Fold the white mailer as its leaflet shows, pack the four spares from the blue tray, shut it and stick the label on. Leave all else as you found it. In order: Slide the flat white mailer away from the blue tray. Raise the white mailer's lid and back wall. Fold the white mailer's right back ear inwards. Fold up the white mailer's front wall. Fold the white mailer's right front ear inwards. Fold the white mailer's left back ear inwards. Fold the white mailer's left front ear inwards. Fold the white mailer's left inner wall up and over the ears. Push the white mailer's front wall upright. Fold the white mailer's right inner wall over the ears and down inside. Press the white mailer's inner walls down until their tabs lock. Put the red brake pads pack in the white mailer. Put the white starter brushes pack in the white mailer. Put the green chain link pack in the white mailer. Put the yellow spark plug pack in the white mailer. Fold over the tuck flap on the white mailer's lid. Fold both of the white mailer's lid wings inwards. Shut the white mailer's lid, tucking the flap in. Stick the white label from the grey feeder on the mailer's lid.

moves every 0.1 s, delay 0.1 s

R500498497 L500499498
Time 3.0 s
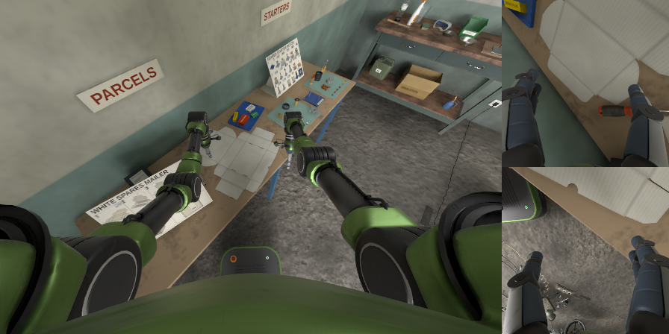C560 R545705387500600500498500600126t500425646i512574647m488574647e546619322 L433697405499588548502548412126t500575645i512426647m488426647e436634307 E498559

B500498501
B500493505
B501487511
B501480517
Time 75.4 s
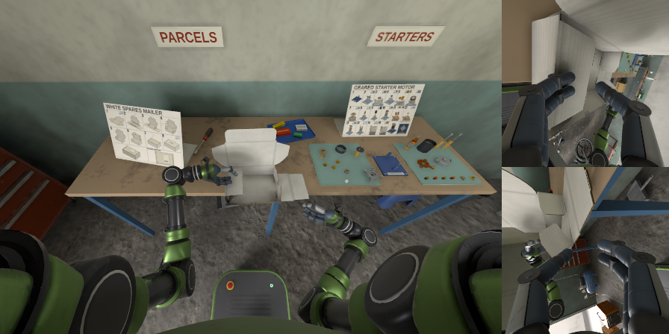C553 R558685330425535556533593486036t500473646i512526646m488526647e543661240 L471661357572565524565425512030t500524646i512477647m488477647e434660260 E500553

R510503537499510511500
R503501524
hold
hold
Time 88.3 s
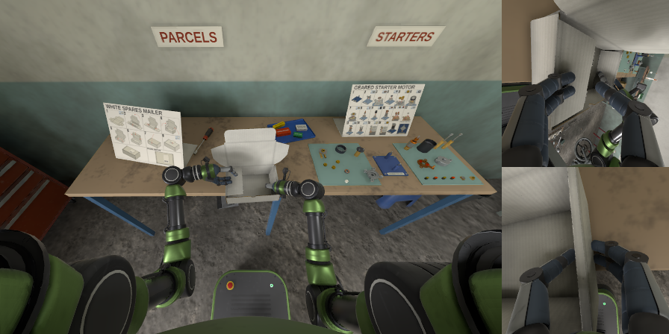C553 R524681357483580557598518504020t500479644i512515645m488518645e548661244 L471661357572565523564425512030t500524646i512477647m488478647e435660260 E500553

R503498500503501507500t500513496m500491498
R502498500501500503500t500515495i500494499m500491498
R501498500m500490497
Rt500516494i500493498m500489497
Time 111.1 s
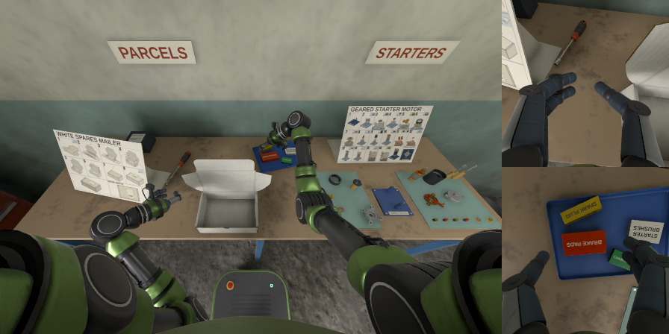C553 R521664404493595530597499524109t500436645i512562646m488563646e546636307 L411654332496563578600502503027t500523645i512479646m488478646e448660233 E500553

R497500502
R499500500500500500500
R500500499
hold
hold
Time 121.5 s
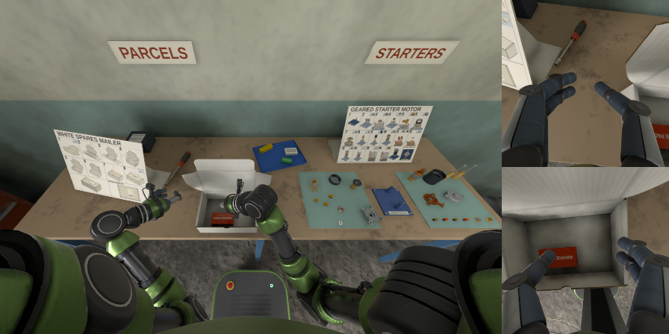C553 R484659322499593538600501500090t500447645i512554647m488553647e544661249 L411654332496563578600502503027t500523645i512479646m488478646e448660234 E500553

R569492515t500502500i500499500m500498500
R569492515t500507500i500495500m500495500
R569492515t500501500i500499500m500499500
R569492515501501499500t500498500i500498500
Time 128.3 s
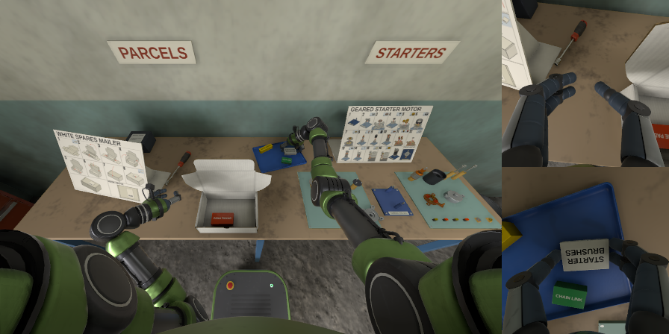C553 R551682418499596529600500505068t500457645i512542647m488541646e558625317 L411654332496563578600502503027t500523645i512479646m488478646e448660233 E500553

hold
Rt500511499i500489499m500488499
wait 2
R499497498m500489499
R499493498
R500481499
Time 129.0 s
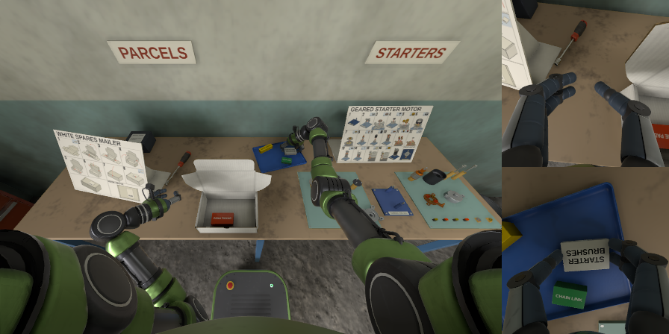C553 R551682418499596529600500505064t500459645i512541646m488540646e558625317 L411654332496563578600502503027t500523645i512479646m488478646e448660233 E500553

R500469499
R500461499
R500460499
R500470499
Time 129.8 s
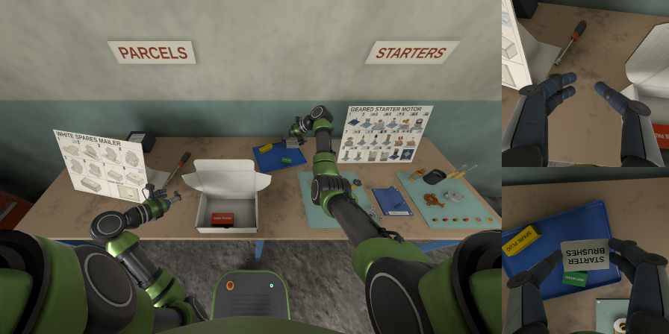C553 R551667418498596529600500505064t500459645i512541646m488540646e558625317 L411654332496563578600502503027t500523645i512479646m488478646e448660233 E500553

R499498485
R498497471501501500500
R497497451502503500500
R497496438503505500500
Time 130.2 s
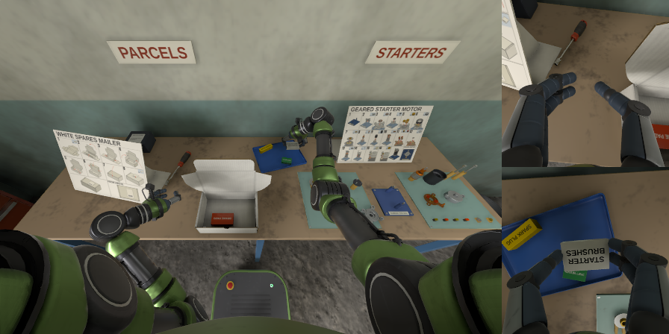C553 R551666412499595530600500504064t500459645i512541646m488540646e558628314 L411654332496563578600502503027t500523645i512479646m488478646e448660233 E500553

R496496428503507500500
R496496424502507500500
R495496423501508501500
R496495424500508501500
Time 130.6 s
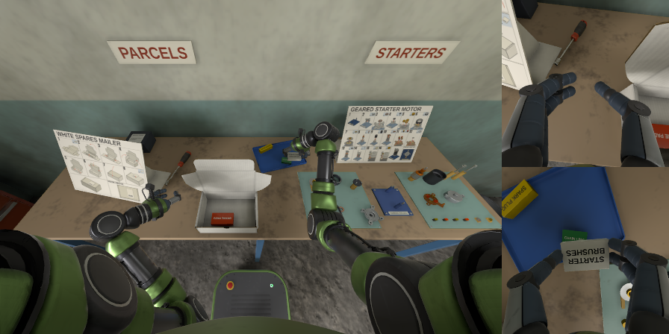C553 R549665388501594533600500496064t500459645i512541646m488540646e555648290 L411654332496563578600502503027t500523645i512479646m488478646e448660233 E500553

R495495424499508501500
R495495425497508500500
R491495425496508500500
R486494427495508500500
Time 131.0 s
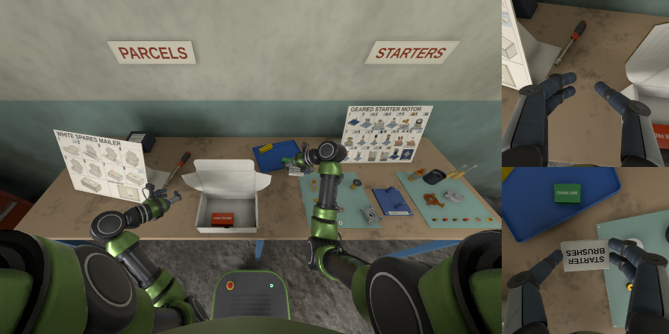C553 R548664366503595532599501488064t500459645i512541646m488540646e553655276 L411654332496563578600502503027t500523645i512479646m488478646e448660234 E500553

R478493429495508500500
R470492432496508500500
R461492437499508500500
R453491443503508500500
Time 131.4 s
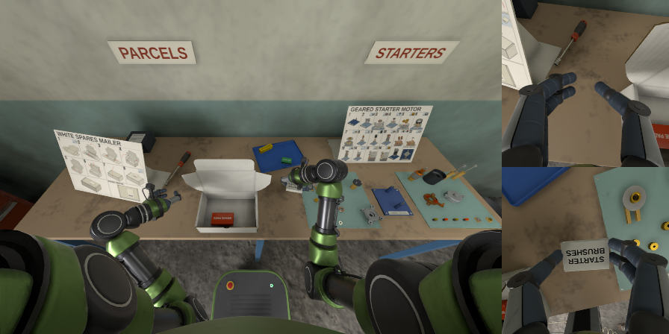C553 R539661341507596528598500478064t500459645i512541646m488540646e548661254 L411654332496563578600502503027t500523645i512479646m488478646e448660234 E500553

R444491454506508501500
R437491464508507501500
R432493478509507501500
R428494488508507501500
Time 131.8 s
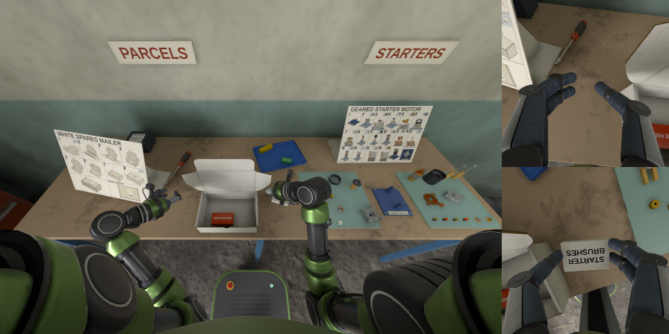C553 R522659330509594533596501470064t500459645i512541646m488540646e548661242 L411654333496563578600502503027t500523645i512479646m488478646e448660234 E500553

R426494495505507502500
R425496498501507502500
R427505499497506502500
R433518500495505501500
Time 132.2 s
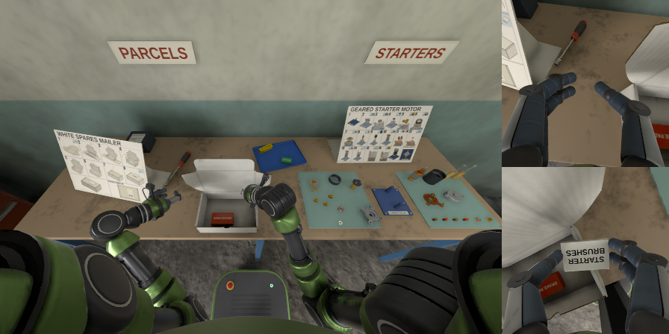C553 R498658328512592537593503463064t500459645i512541646m488540646e547661245 L411654332496563578600502503027t500523645i512479646m488478646e448660234 E500553

R449537500494503501500
R467551499494502501500
R484553499494501501500
R495545499495500501500
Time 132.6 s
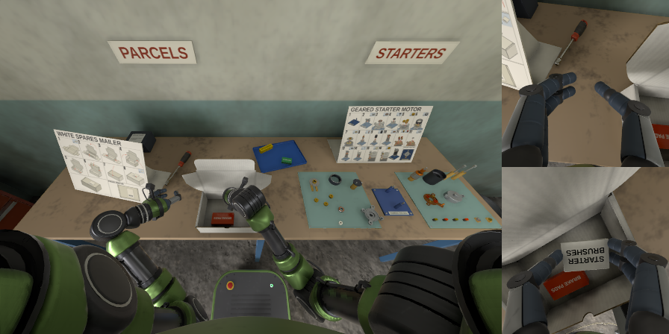C553 R482670329513595530591501459064t500459645i512540646m488540646e542661251 L411654332496563578600502503027t500523645i512479646m488478646e448660234 E500553

R500532499
R501521499
R501514499
R501509499t500508499i500493499m500492499
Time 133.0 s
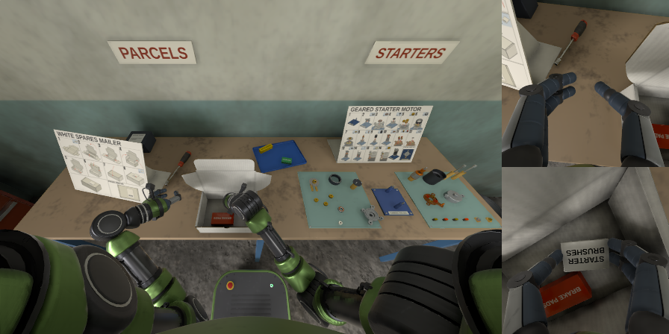C553 R481680329512596526591500459064t500459645i512540646m488540646e544661248 L411654332496563578600502503027t500523645i512479646m488478646e448660234 E500553

Rt500503500i500498500m500497500
Rt500499500i500501500m500501500
Rt500498500i500502500m500502500
Rt500497500i500503500m500503500
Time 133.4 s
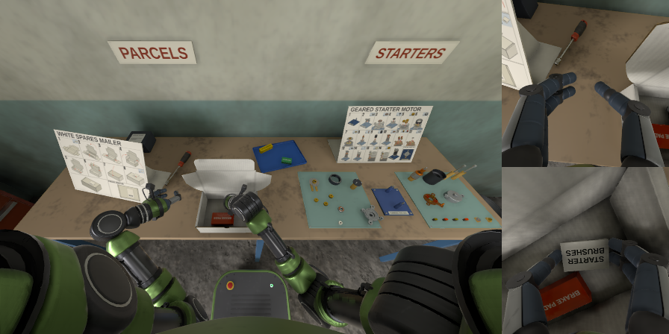C553 R481682329512596526591500459067t500457645i512541646m488541646e545661248 L411654332496563578600502503027t500523645i512479646m488478646e448660234 E500553

Rt500497500i500504500m500504500
Rt500494500i500506500m500508500
Rm500508500
Rm500507500
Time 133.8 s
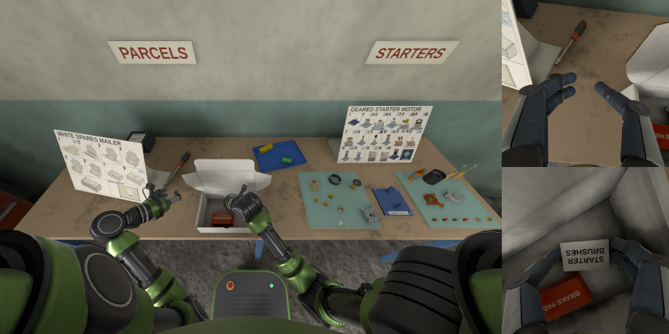C553 R481682329512596526591500459077t500452645i512546646m488547646e545661248 L411654332496563578600502503027t500523645i512479646m488478646e448660234 E500553

Rm500503500
Rm500499500
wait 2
R500487499502500500500
R501473499503500500500
R507455499505500500500
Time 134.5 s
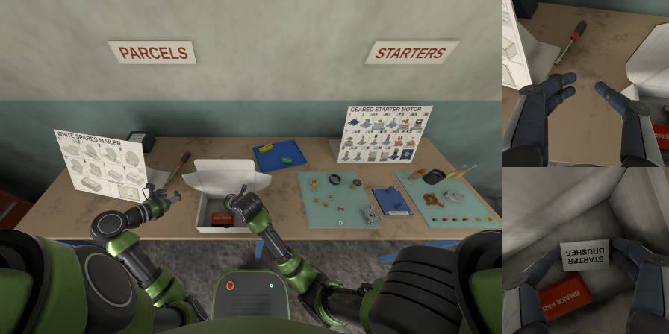C553 R481681329512596527591500459081t500450645i512548646m488549646e545661248 L411654332496563578600502503027t500523645i512479646m488478646e448660234 E500553

R516446498506500500500t500505500i500495500m500495500
R532447498507499499500t500506500m500494500
R547455499506498499500i500495500m500494500
R560468499504497498500t500504500i500497500m500497500
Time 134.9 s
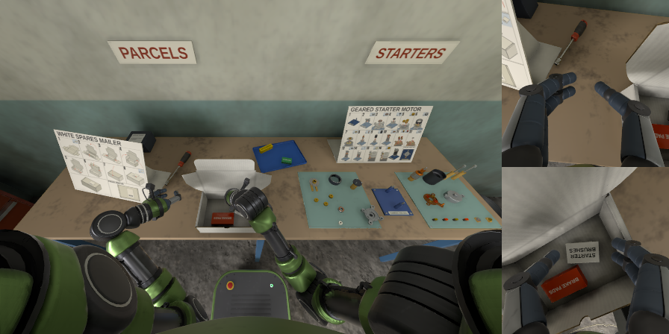C553 R486666329512594533591503459074t500454645i512545646m488546646e544661249 L411654332496563578600502503027t500523645i512479646m488478646e448660234 E500553

R567477500501497498500t500501500i500499500m500499500
R570483500497497497500m500499500
R571485501493497497500
R571487503491497497500
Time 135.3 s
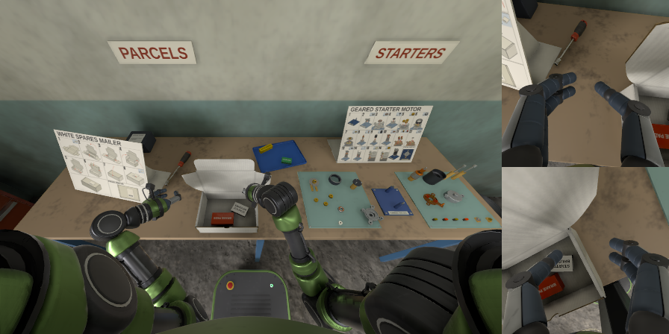C553 R506657329512593535593502462069t500457645i512543646m488543646e547661245 L411654332496563578600502503027t500523645i512479646m488478646e448660234 E500553

R570489507490497498500
R566493518493496498500
R560498530496496498500
R548504545500497497500
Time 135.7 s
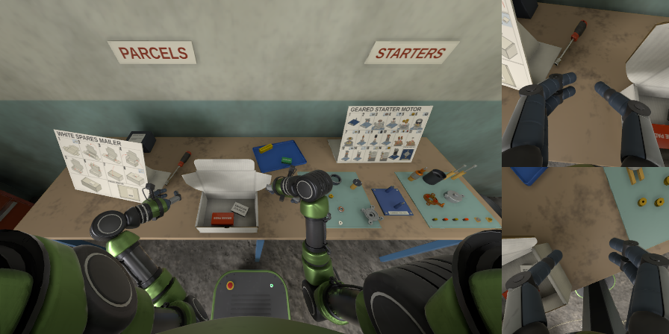C553 R528653331513596527594497466069t500457645i512543646m488543646e547661250 L411654332496563578600502503027t500523645i512479646m488478646e448660234 E500553

R536509556504497497500
R525513562506497497500
R517514566507497498500
R511514568506497498500
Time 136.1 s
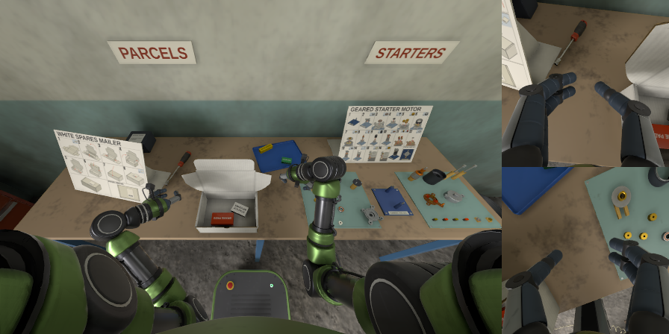C553 R542656347514595529595495470069t500457645i512543646m488543646e548659262 L411654332496563578600502503027t500523645i512479646m488478646e448660234 E500553

R507513570503497498500
R503512570500497498500
R499510571497496498500
R496509572496496498500
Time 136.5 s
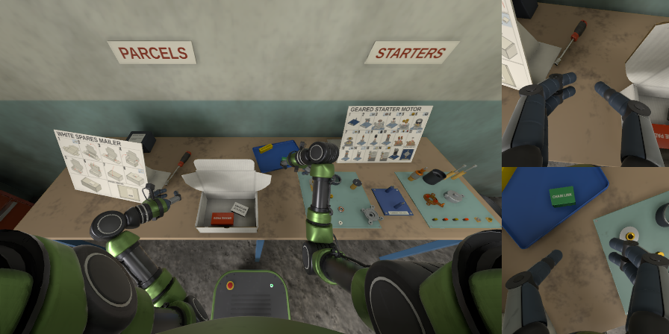C553 R545661370515593532596494473069t500457645i512543646m488543646e550655276 L411654332496563578600502503027t500523645i512479646m488478646e448660234 E500553

R495508570495496498500
R495507559496497498500
R495505544497498499500
R496502526
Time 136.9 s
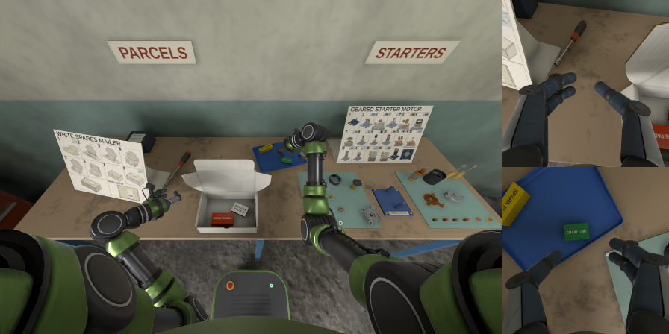C553 R544664392515595527597491478069t500457645i512543646m488543646e550646295 L411654332496563578600502503027t500523645i512479646m488478646e448660233 E500553

hold
R499500504
hold
hold
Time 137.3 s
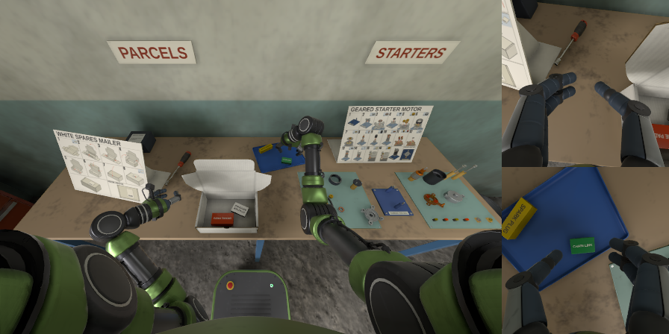C553 R544664399516595526597490479069t500457645i512543646m488543646e550642300 L411654332496563578600502503027t500523645i512479646m488478646e448660233 E500553

hold
R500505500501500502500
R500513500501500504500
R501523500502501507500
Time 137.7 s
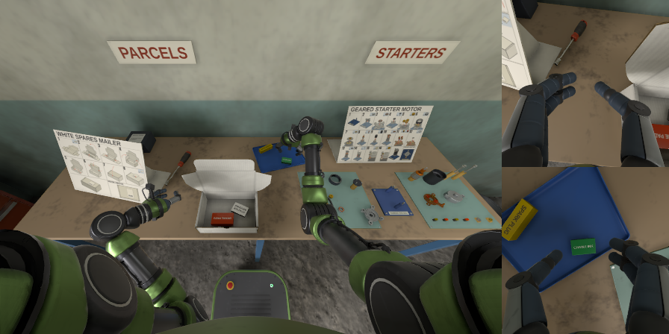C553 R544665399515595527597491479069t500457645i512543646m488543646e550642300 L411654332496563578600502503027t500523645i512479646m488478646e448660233 E500553

R501530500502501509500
R501534499
R501534499
R500528499
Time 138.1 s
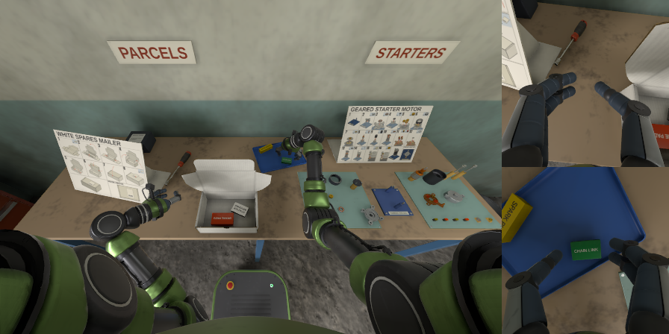C553 R544675400507596528597499478069t500457645i512543646m488543646e551644297 L411654332496563578600502503027t500523645i512479646m488478646e448660233 E500553

R500521499
hold
R500505499
hold
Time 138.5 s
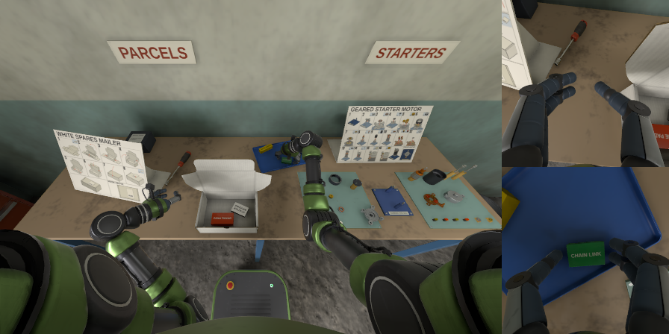C553 R544682400507596528597500478069t500457645i512543646m488543646e551645295 L411654332496563578600502503027t500523645i512479646m488478646e448660233 E500553

Rt500504500i500496500m500496500
Rt500505500i500495500m500495500
Rt500505500i500495500
Rt500505500i500495500m500495500
Rt500505500i500495500m500495500
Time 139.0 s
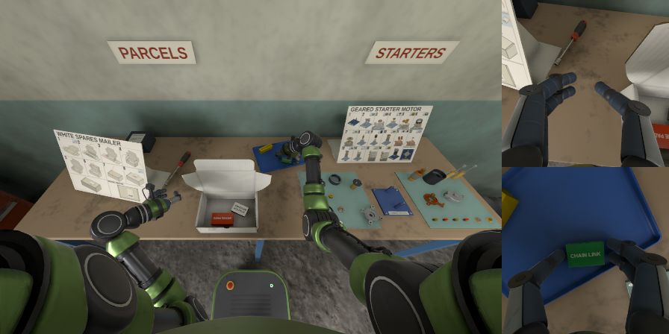C553 R544682400507596528597499478062t500461645i512539646m488541646e551645296 L411654332496563578600502503027t500523645i512479646m488478646e448660234 E500553

Rt500505500i500495500
Rt500505500i500495500m500495500
Rt500499500i500500501m500495501
Rt500499500
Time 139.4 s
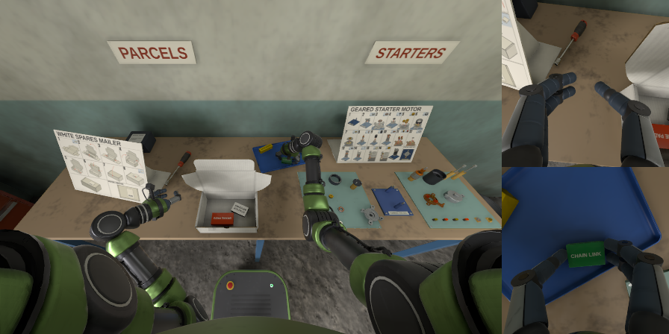C553 R544682400507596528597499478054t500466645i512535647m488538646e551645296 L411654332496563578600502503027t500523645i512479646m488478646e448660234 E500553

Rm500495501
Ri500500499m500495500
Rm500495500
Rm500495500
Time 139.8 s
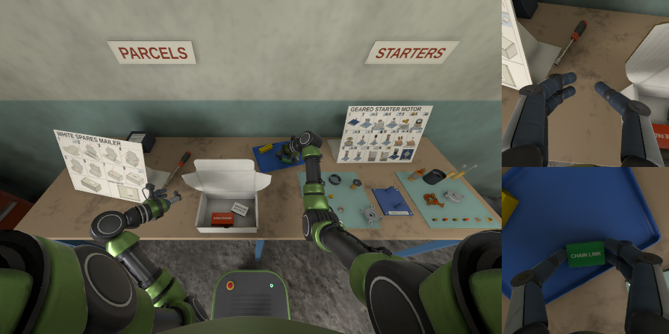C553 R544682400507596528597499478054t500465645i512536647m488536647e551645296 L411654332496563578600502503027t500523645i512479646m488478646e448660234 E500553

Rm500495500
hold
Rm500495500
Rt500503500i500498500m500498500
Rt500508499i500495500m500495499
Rt500511498i500492499m500491499
Rt500510498i500492499m500490499
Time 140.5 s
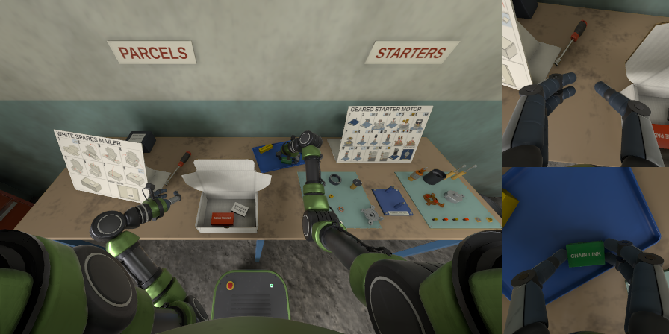C553 R544682400507596528597499478052t500466645i512535646m488535647e551645296 L411654332496563578600502503027t500523645i512479646m488478646e448660234 E500553

Rt500510498i500490499m500489499
Rt500510498
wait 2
R500498499
R500493499
R500482499
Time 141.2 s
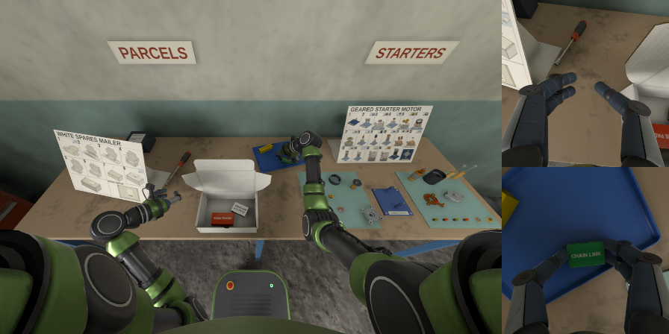C553 R544682400507596528597499478050t500467645i512534647m488534647e551645296 L411654332496563578600502503027t500523645i512479646m488478646e448660234 E500553

R500469499
R500461499
R500460499
R500470499
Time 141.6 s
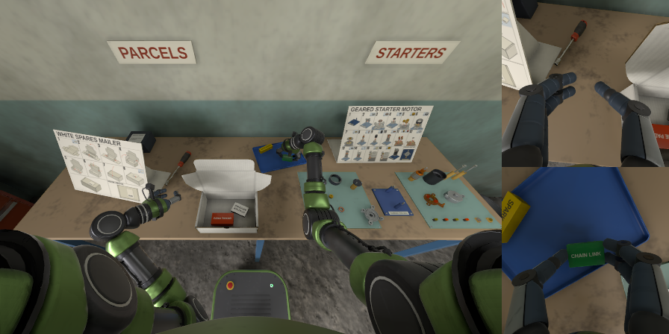C553 R544672400507596529597500478049t500467645i512534647m488534647e552644298 L411654332496563578600502503027t500523645i512479646m488478646e448660233 E500553

hold
hold
hold
hold
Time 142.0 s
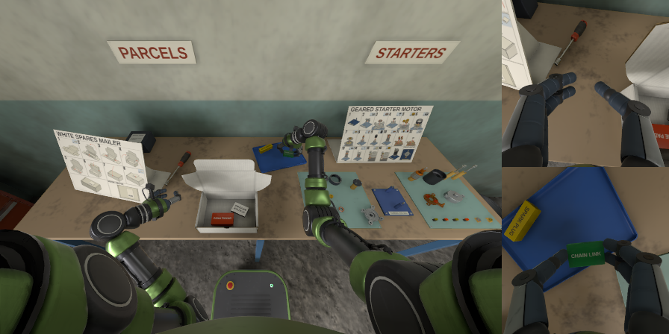C553 R544667400507596528597500478049t500467645i512534647m488534647e552643299 L411654332496563578600502503027t500523645i512479646m488478646e448660233 E500553

R499498487501499500500
R499497473502498500500
R498496454503496500500
R498495441504495500500
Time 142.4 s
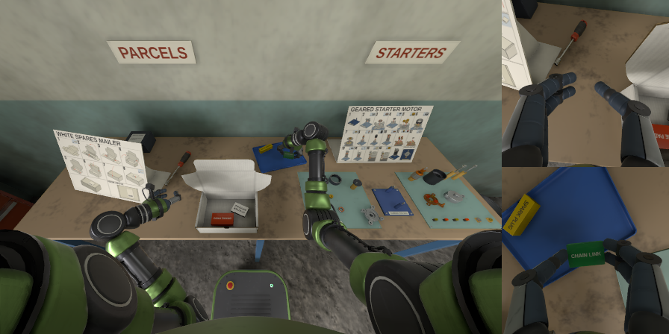C553 R543666395506595530598500479049t500467645i512534647m488534647e552645296 L411654332496563578600502503027t500523645i512479646m488478646e448660233 E500553

R497494433504494500500
R497494430505494500500
R497494429504493500500
R496494428504493500500
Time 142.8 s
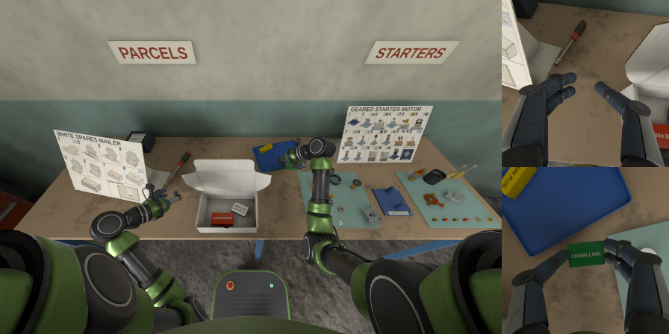C553 R542665374504593535599501485049t500467645i512534647m488534647e551654280 L411654332496563578600502503027t500523645i512479646m488478646e448660234 E500553

R493493429502493500500
R489493430499494500500
R481491433497494500500
R472490437496493500500
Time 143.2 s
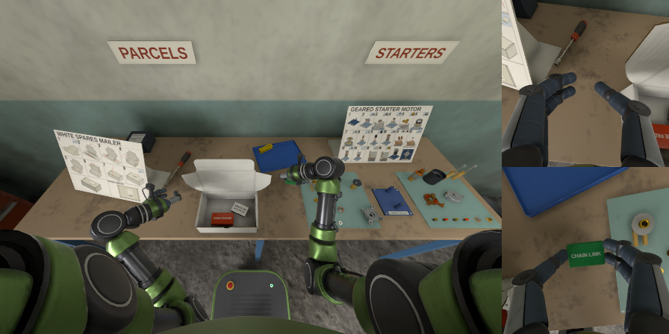C553 R540663352502593538600501493049t500467645i512534647m488534647e550660261 L411654332496563578600502503027t500523645i512479646m488478646e448660234 E500553

R463489442496493500500
R456489447497493500500
R449489454499493500500
R444490462502493500500
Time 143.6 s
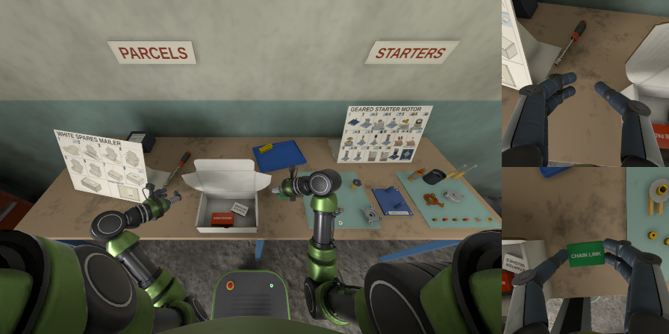C553 R527659334500594535600500500049t500467645i512534647m488534647e548661248 L411654332496563578600502503027t500523645i512479646m488478646e448660234 E500553

R438492473505493501500
R434494484508494501500
R432497494509493501500
R431498501510493501500
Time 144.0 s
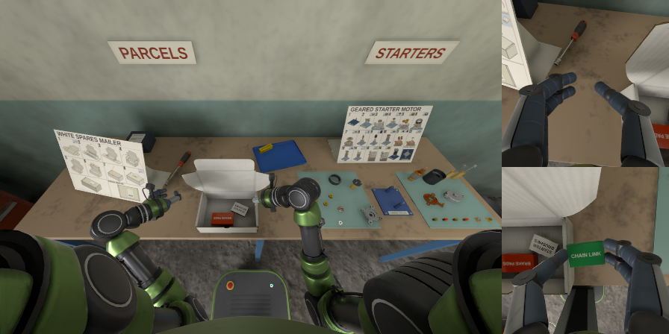C553 R507657326497592540600500507049t500467645i512534647m488534647e548661243 L411654333496563578600502503027t500523645i512479646m488478646e448660234 E500553

R430499505511493500500
R430499507510493500500
R430499508506493500500
R431501509501494501500
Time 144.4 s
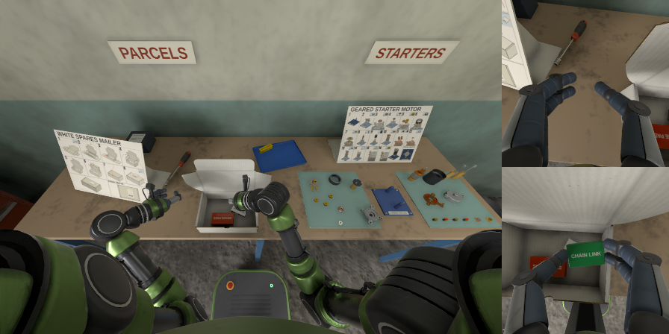C553 R485656328495587549599498515049t500467645i512534647m488534647e546661247 L411654332496563578600502503027t500523645i512479646m488478646e448660234 E500553

R434511509498495501500
R440523508496497501500
R455540505495498501500
R472551503494499501500
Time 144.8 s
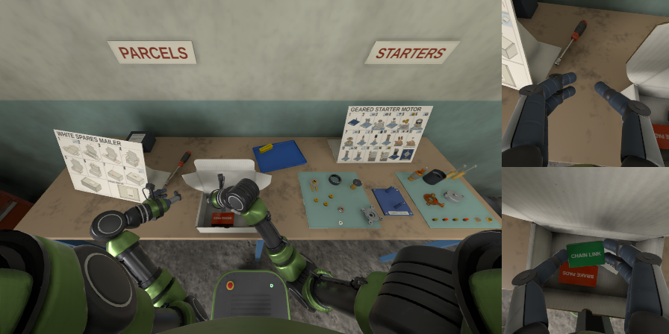C553 R464661331492588547598498520049t500467645i512534647m488534647e537660256 L411654332496563578600502503027t500523645i512479646m488478646e448660234 E500553

R487552501495499500500
R496544500496500500500
R500531500
R501520500499500501500
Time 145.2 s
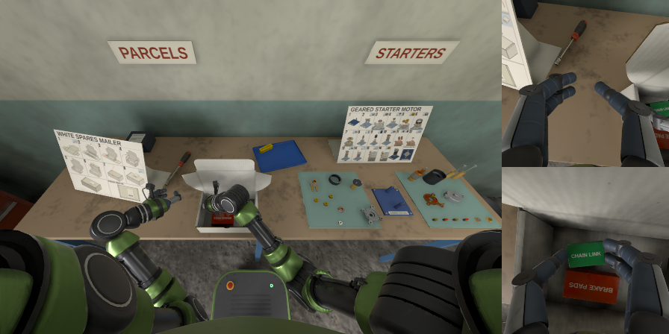C553 R458677331492590542598499520049t500467645i512534647m488534647e536660256 L411654332496563578600502503027t500523645i512479646m488478646e448660234 E500553

R501513500
R501508499t500507499i500493499m500492499
Rt500502500i500498500m500497500
R501502499t500499500i500501500m500501500
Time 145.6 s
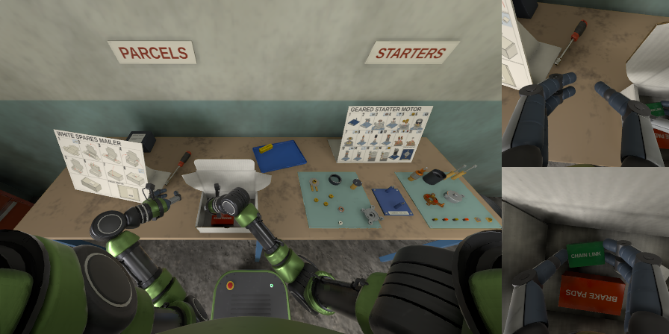C553 R459681332491591542598500520050t500467645i512534647m488534647e538660254 L411654332496563578600502503027t500523645i512479646m488478646e448660234 E500553

Rt500498500i500502500m500502500
Rt500497500i500503500m500503500
Rt500496500i500504500m500504500
Rt500494500i500505500m500507500
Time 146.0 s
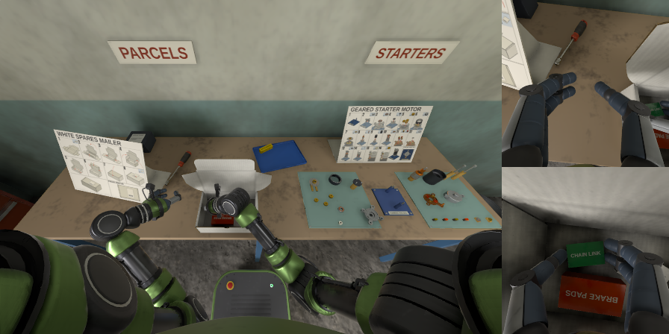C553 R459682332491591542598500520055t500464645i512536647m488536647e538660254 L411654332496563578600502503027t500523645i512479646m488478646e448660234 E500553

Ri500504500m500508500
Rm500508500
hold
hold
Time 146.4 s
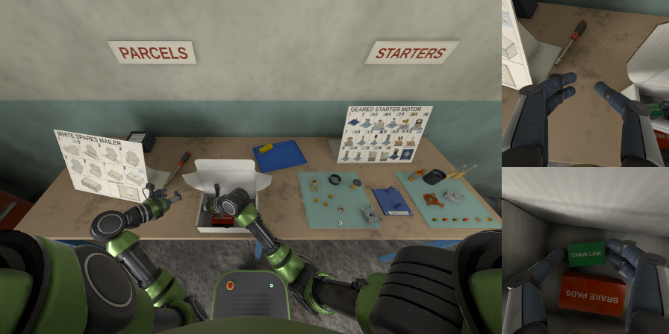C553 R459682332491591541598500520066t500459645i512540647m488542647e538660254 L411654332496563578600502503027t500523645i512479646m488478646e448660234 E500553

hold
hold
Rm500501500
Rm500500499
Rm500499500
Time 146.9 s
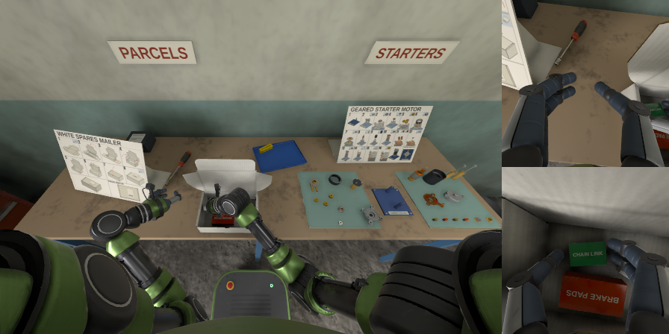C553 R459682332491591541598500520067t500458645i512540647m488544647e538660254 L411654332496563578600502503027t500523645i512479646m488478646e448660234 E500553

Rm500498500
Rm500497500
hold
Rm500497500
Rm500499500
R501497499
R501487499
